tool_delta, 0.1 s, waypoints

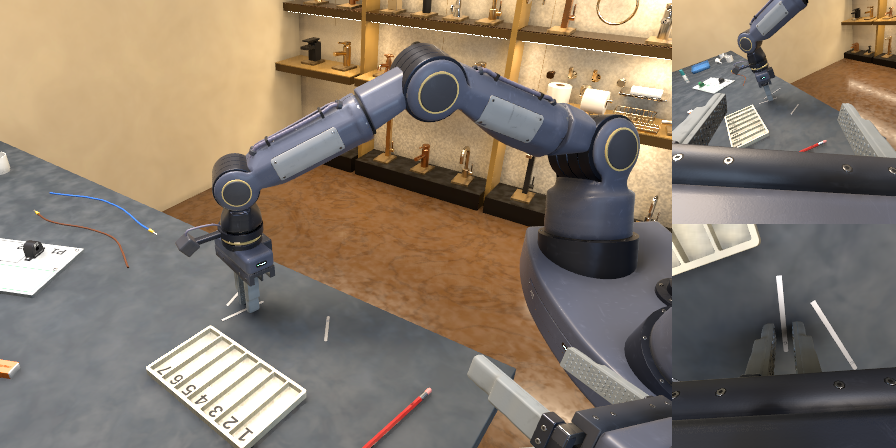R -145 564 696, 0 100 1, -62 0 78, 16. L 170 334 323, -46 9 88, 85 33 41, 110. Camera 1431, 0 51 86, 100 0 0

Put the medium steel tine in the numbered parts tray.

R501500506500501500500 L500500500500500500500
